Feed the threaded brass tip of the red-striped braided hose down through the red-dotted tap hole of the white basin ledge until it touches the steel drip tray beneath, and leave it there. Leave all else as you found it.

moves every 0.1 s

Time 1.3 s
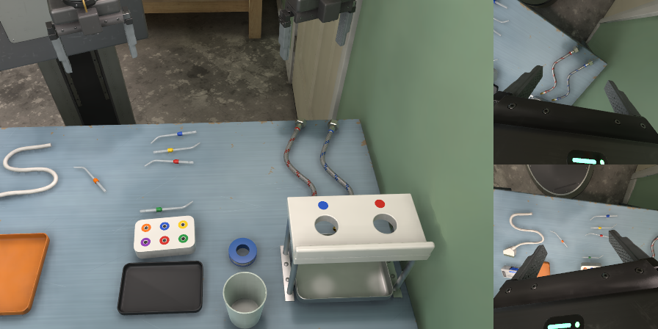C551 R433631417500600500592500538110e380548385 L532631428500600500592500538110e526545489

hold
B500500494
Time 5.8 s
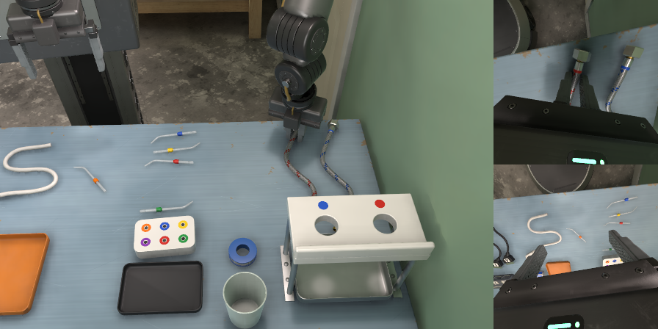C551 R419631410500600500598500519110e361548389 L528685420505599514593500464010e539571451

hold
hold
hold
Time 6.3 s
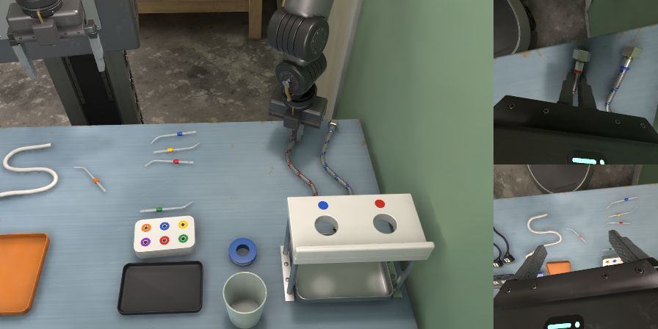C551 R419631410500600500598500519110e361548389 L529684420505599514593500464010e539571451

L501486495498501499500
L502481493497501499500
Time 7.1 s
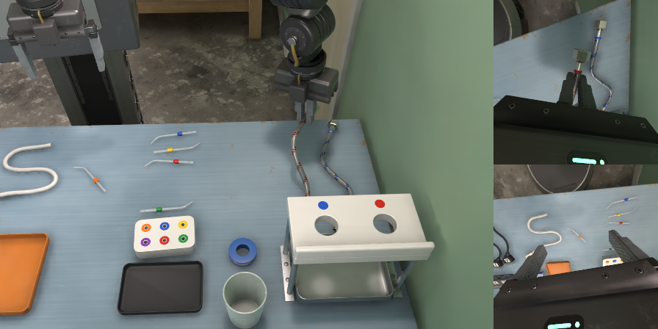C551 R419631410500600500598500519110e361548389 L532662411510599497587490452010e537560465

L504468487492514497500
L504470487492516496500
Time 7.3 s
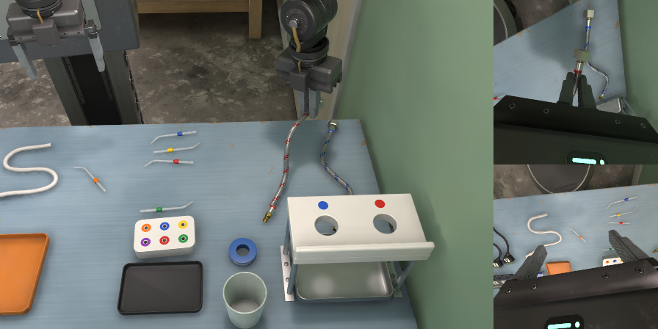C551 R419631410500600500598500519110e361548389 L532656409511599492583486446010e536558469

L504471487493517496500
L504472488494517495500
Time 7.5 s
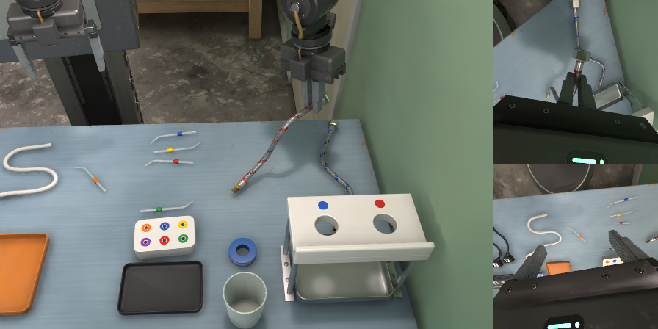C551 R419631410500600500598500519110e361548389 L534648406512598483573479434010e535556473

L505471487493517494500
L505471487493516494500
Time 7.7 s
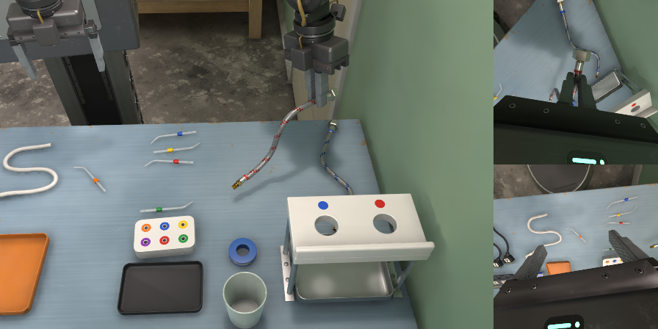C551 R419631410500600500598500519110e361548389 L534644404514597479565475428010e534554477

L504472487494516494500
L504472486494516493500
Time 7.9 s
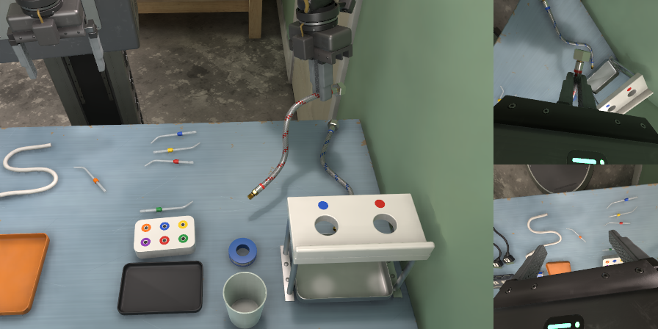C551 R419631410500600500598500519110e361548389 L536636400515594470551467421010e534553480

L504472486494516492500
L505471485494516492500
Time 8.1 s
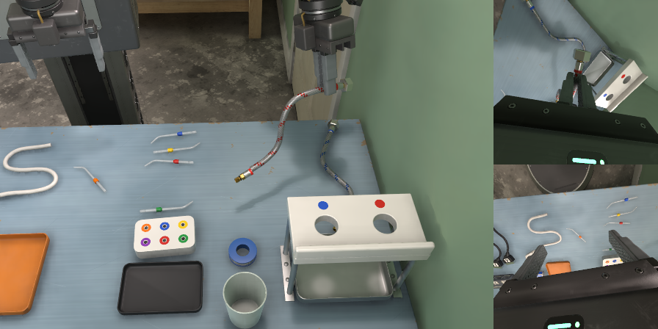C551 R419631410500600500598500519110e361548389 L536632398517593466543462418010e533552482

L505471485494516492500
L505472485494516491500
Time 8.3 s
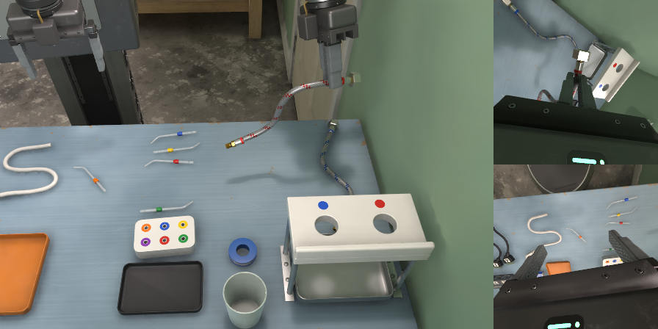C551 R419631410500600500598500519110e361548389 L538624394518589459526455415010e532551484

L505472485493515490500
L505473485494515490500
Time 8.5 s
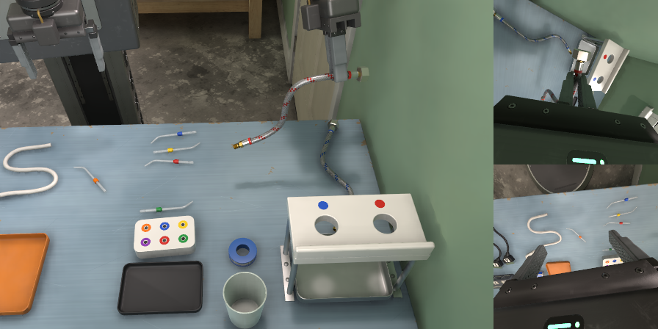C551 R419631410500600500598500519110e361548389 L539619391519587454516451414010e531550485

L505472483494515489500
L506473483494514489500
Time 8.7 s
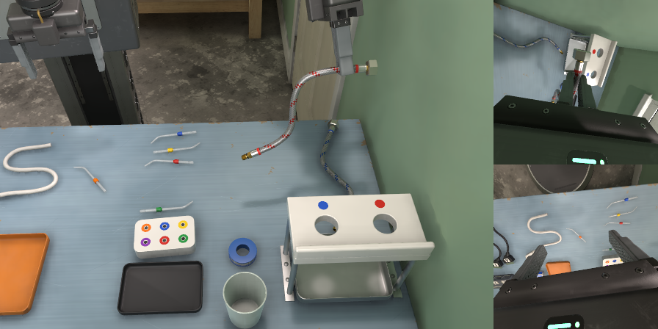C551 R419631410500600500598500519110e361548389 L540612387520582447498446416010e530550486

L506473483494514489500
L506474483495514488500
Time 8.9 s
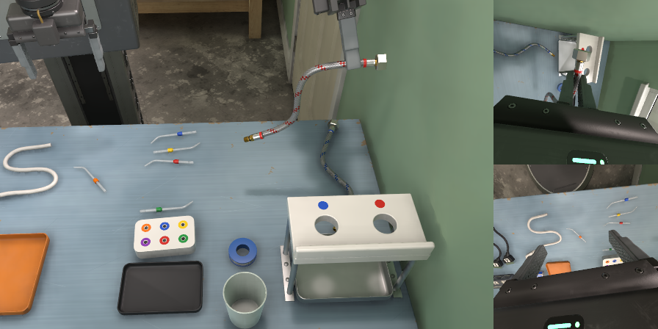C551 R419631410500600500598500519110e361548389 L542606383521578441485443419010e530549486

L506474481495513488500
L506475480494512487500
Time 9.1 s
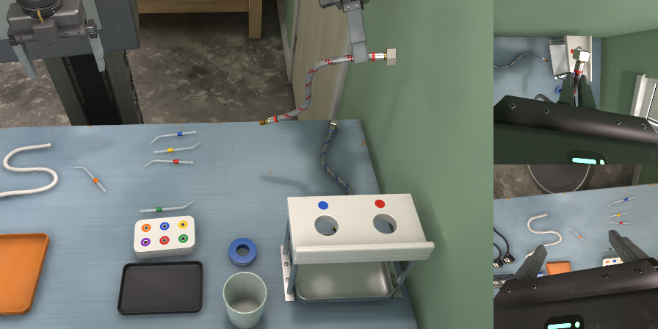C551 R419631410500600500598500519110e361548389 L543600379522574436472443423010e529548486

L507476479494512487500
L507477479495512487500
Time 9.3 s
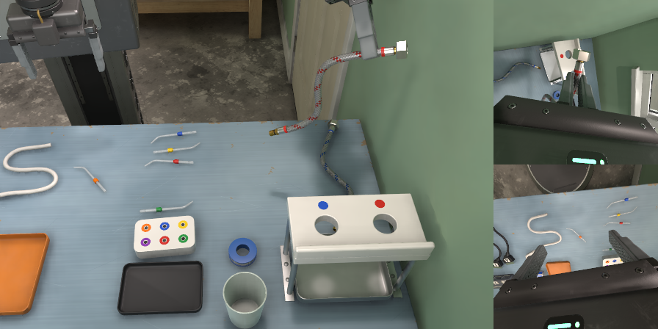C551 R419631410500600500598500519110e361548389 L545595375523569431459443429010e529548485

L508478478495512486500
L508479477494512485500
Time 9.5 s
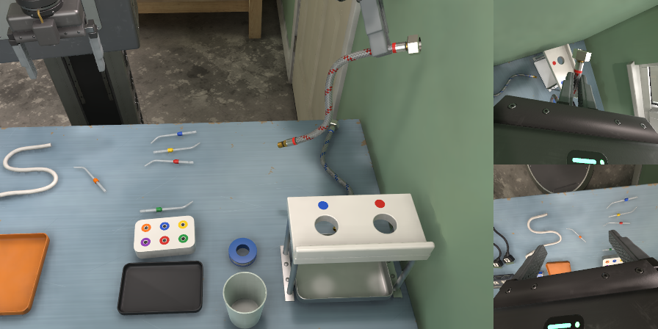C551 R419631410500600500598500519110e361548389 L547590370523565427447446435010e528547483

L508481476494511485500
L508483475495510485500
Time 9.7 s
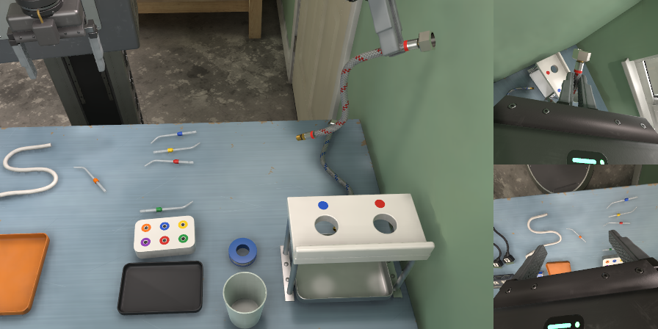C551 R419631410500600500598500519110e361548389 L549586365524559423435450442010e529547481

L509486474495510485500
L509488473494510485500
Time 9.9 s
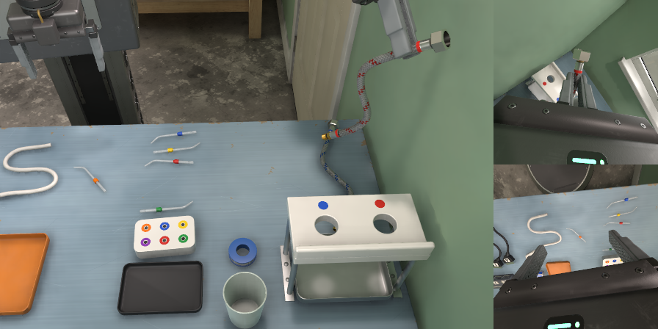C551 R419631410500600500598500519110e361548389 L551583359524554419426457449010e528547478

L510490473494509484500
L511492473495508484500
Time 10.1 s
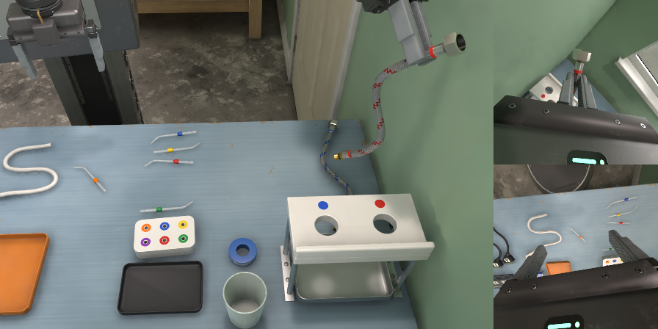C551 R419631410500600500598500519110e361548389 L552581354524549416419462455010e529548474

L510494474495507484500
L508497474495507485500
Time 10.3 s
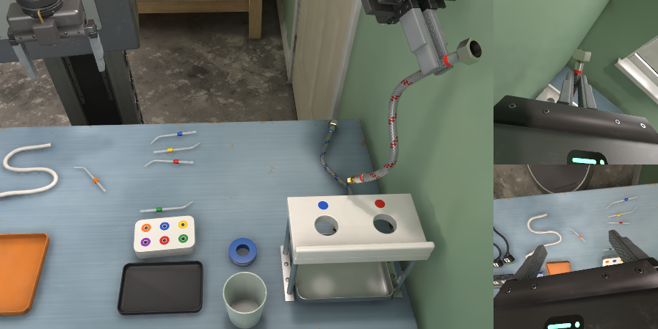C551 R419631410500600500598500519110e361548389 L556580347525542413411473462010e529549470

L507498477495506486500
L507499480496505488500
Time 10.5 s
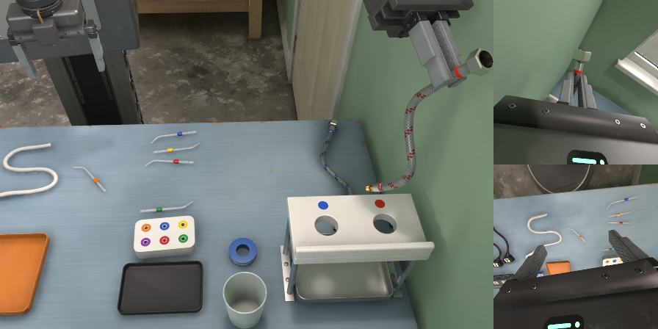C551 R419631410500600500598500519110e361548389 L557580343525538411408480466010e530550466

L506500485497504490500
L504500488497503492500
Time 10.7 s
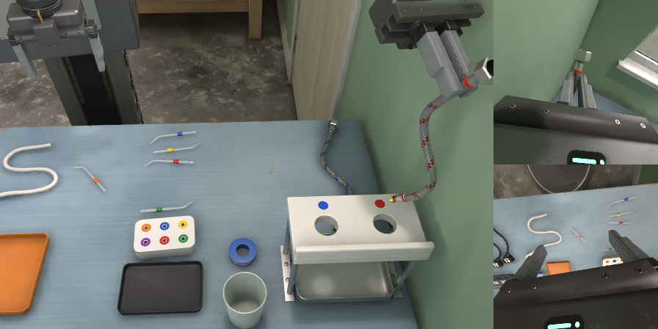C551 R419631410500600500598500519110e361548389 L559580338525533409405489470010e530551464

L503500492498501495500
L501500495499501497500
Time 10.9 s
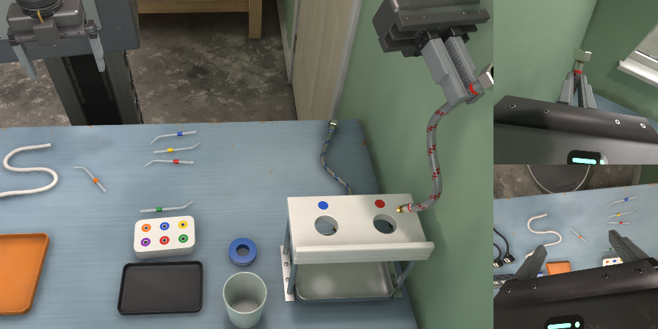C551 R419631410500600500598500519110e361548389 L560580336525530408405492471010e531552462

hold
hold
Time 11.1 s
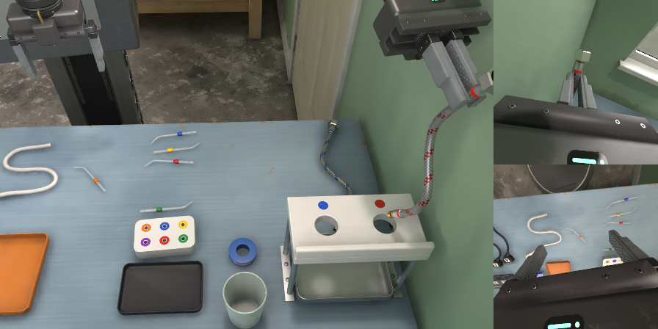C551 R419631410500600500598500519110e361548389 L560580335525530408404494472010e531552461

hold
L500499500
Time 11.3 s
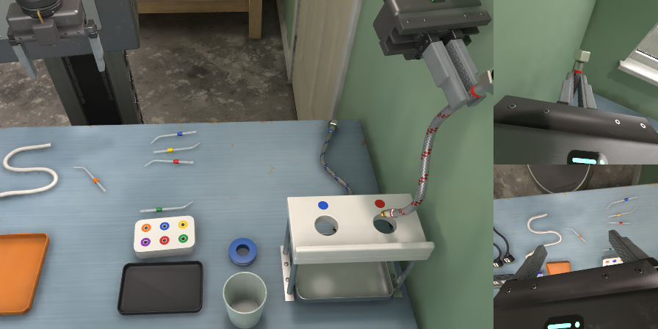C551 R419631410500600500598500519110e361548389 L560580336525530408404493472010e531552462

hold
hold
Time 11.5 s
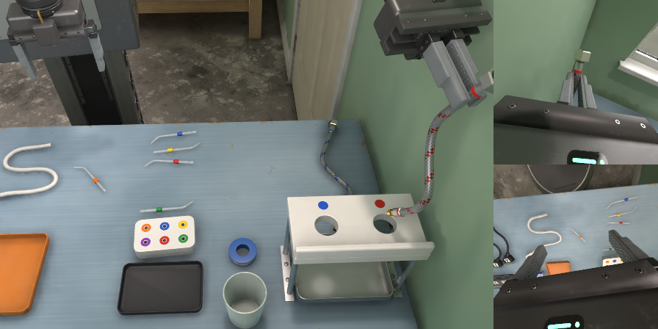C551 R419631410500600500598500519110e361548389 L560580335525530408404493472010e531552461

hold
hold
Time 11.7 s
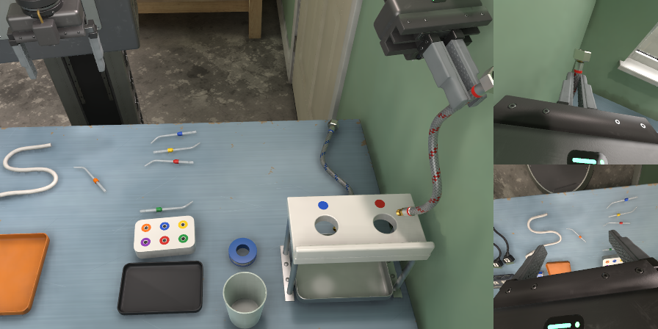C551 R419631410500600500598500519110e361548389 L560580335525530408404493472010e531552461

hold
hold
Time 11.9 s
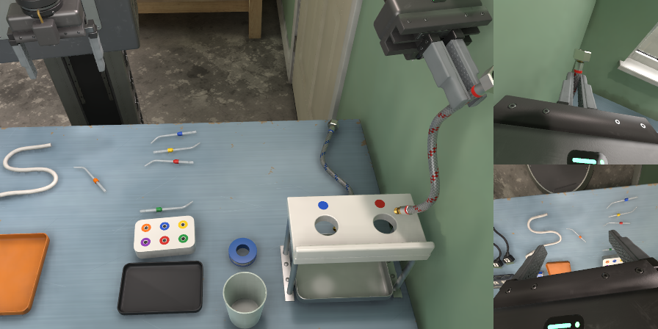C551 R419631410500600500598500519110e361548389 L560580335525530408404493472010e531552461

hold
hold
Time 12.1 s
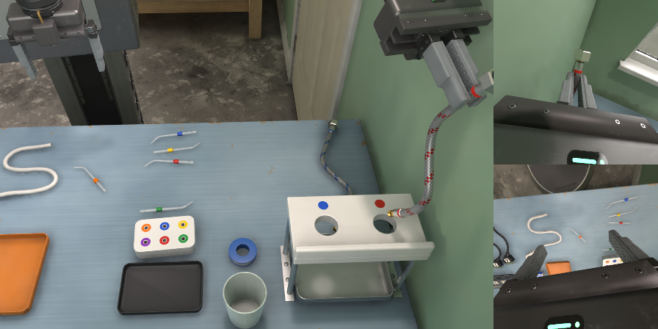C551 R419631410500600500598500519110e361548389 L560580335525530408404493472010e531552461

hold
hold
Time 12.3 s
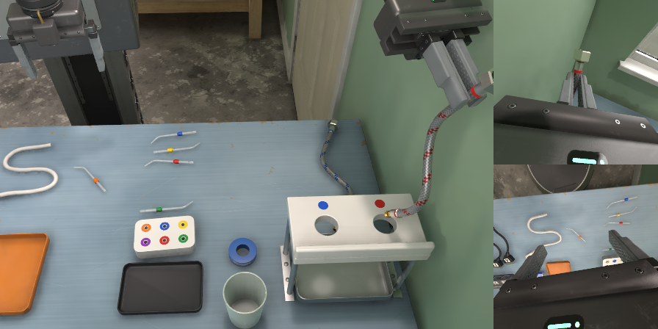C551 R419631410500600500598500519110e361548389 L560580335525530408404493472010e531552461

hold
hold
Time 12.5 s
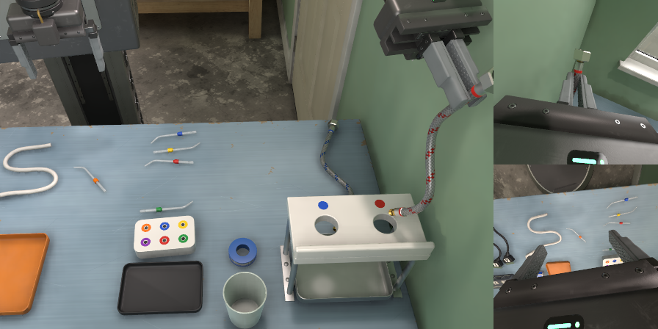C551 R419631410500600500598500519110e361548389 L560580335525530408404493472010e531552461

hold
hold
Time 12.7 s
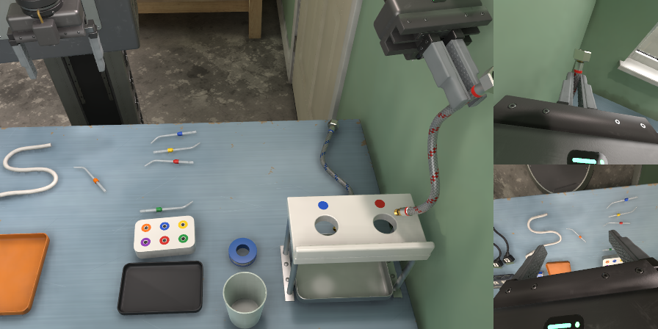C551 R419631410500600500598500519110e361548389 L560580335525530408404493472010e531552461

hold
hold
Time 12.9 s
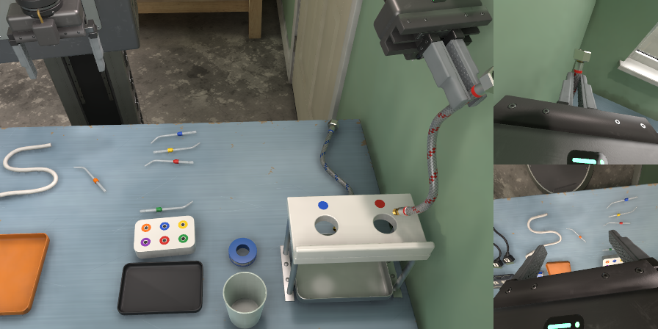C551 R419631410500600500598500519110e361548389 L560580335525530408404493472010e531552461

hold
hold
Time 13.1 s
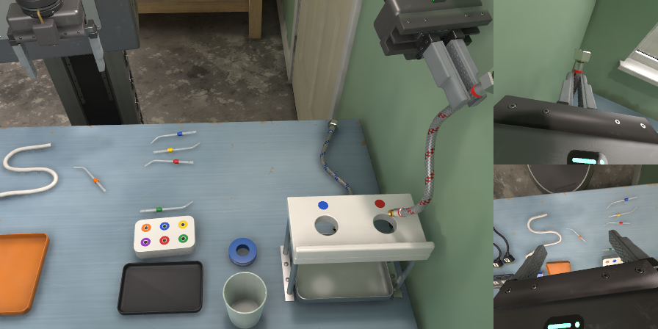C551 R419631410500600500598500519110e361548389 L560580335525530408404493472010e531552461

hold
hold
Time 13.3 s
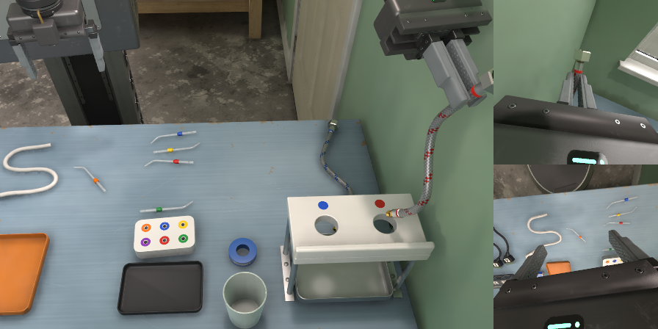C551 R419631410500600500598500519110e361548389 L560580335525530408404493472010e531552461

hold
hold
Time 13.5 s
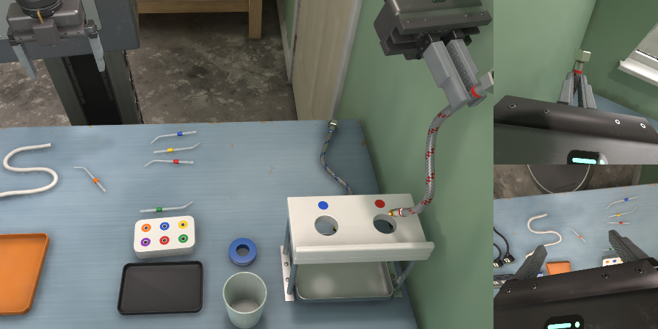C551 R419631410500600500598500519110e361548389 L560580335525530408404493472010e531552461

hold
hold
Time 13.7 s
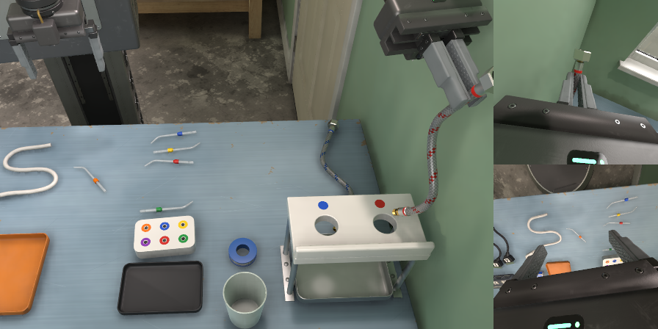C551 R419631410500600500598500519110e361548389 L560580335525530408404493472010e531552461

hold
L499501500
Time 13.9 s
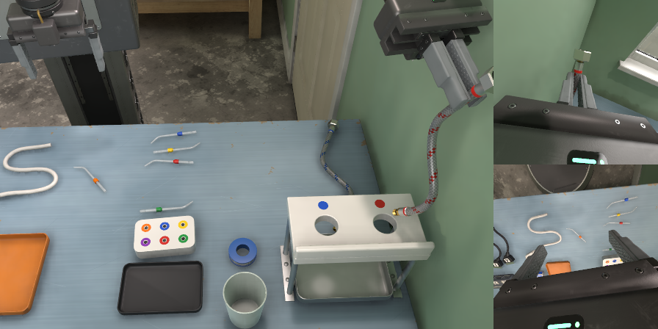C551 R419631410500600500598500519110e361548389 L560580335525530408404493472010e531552461

L499502500
L499504500
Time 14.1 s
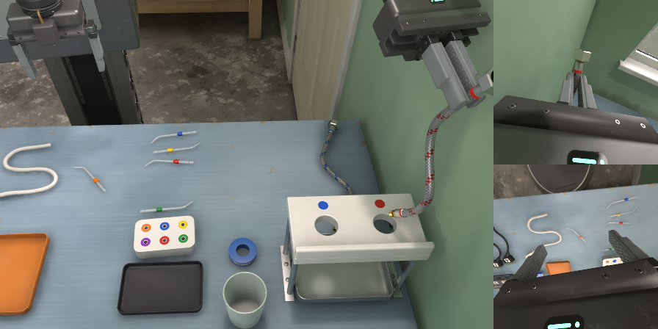C551 R419631410500600500598500519110e361548389 L560580335525530408404493472010e531553461

L499505499
L499507499
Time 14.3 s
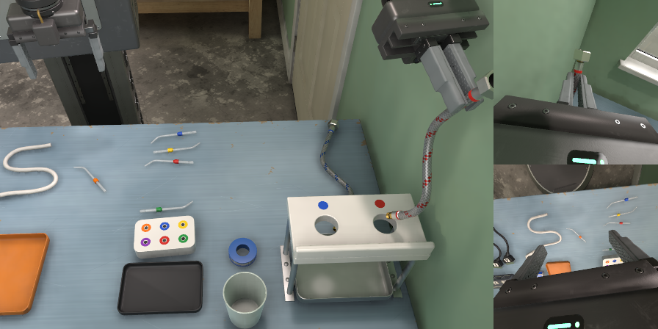C551 R419631410500600500598500519110e361548389 L560581335525530408404493472010e531553461

L498508500
L499509500
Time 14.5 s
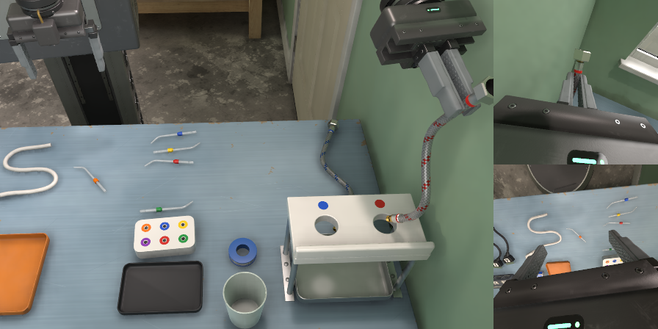C551 R419631410500600500598500519110e361548389 L559583335525530408404493472010e532554461

L499510500
L499512501
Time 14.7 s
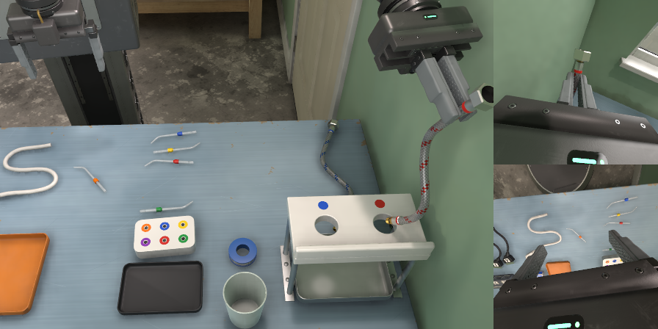C551 R419631410500600500598500519110e361548389 L559586335525530408404493472010e532554461

L498513503
L496515506
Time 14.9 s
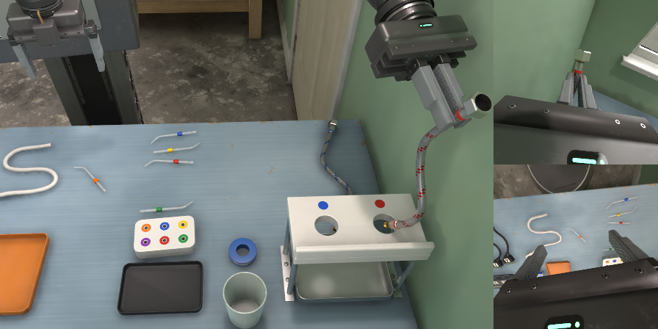C551 R419631410500600500598500519110e361548389 L559589336525530408404493472010e533556461

L495516509
L494518510
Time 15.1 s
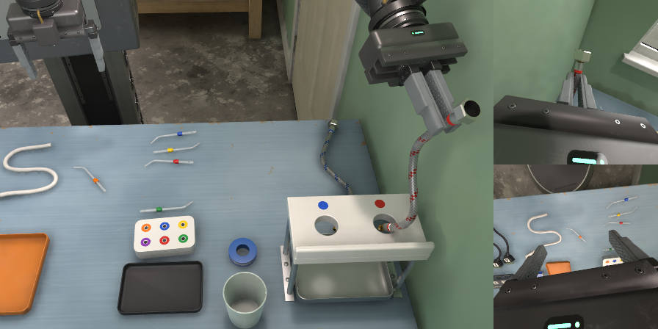C551 R419631410500600500598500519110e361548389 L558591337525530408404493472010e534557463

L493518510
L494519510
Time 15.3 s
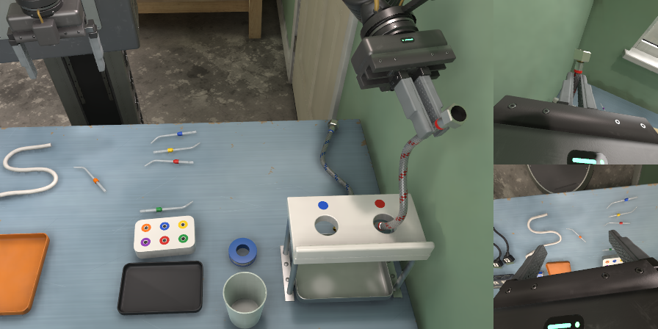C551 R419631410500600500598500519110e361548389 L556596340525529408404493472010e536559465

L494520510
L495521508
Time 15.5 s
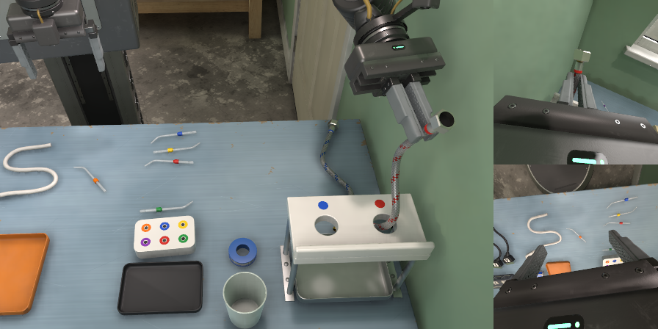C551 R419631410500600500598500519110e361548389 L555601342525530408404493472010e537561466

L496521505
L498522502
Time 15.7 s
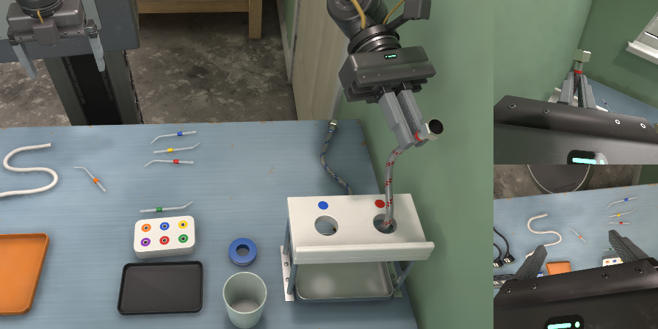C551 R419631410500600500598500519110e361548389 L554605343525529408404493472010e539563467

L499523499
L501522495
